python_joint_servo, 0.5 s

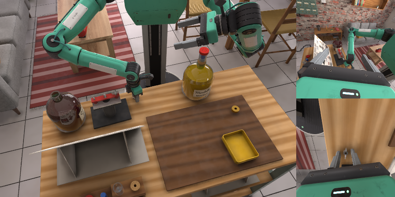R joints 74 37 -103 112 -112 75 -34, 471 -129 17, 0 -1 -100, 91 42 0, 34. L joints 70 25 -30 91 -65 87 -37, 587 63 517, -18 -92 -36, -98 20 -3, 110. Torso joints 694. Base. Camera 1185 -40 975, -59 -2 -81, 2 100 -4
right.servo_j([1.283, 0.640, -1.805, 1.958, -1.960, 1.301, -0.598])
right.gripper.move(0.034)
left.servo_j([1.218, 0.442, -0.517, 1.580, -1.128, 1.512, -0.643])
left.gripper.move(0.110)
torso.move(0.694)
base.move(0.000, 0.000, 0.000)

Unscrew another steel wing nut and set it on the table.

right.servo_j([1.341, 0.663, -1.752, 2.017, -1.890, 1.372, -0.362])
left.servo_j([1.212, 0.443, -0.518, 1.583, -1.129, 1.511, -0.646])
torso.move(0.698)
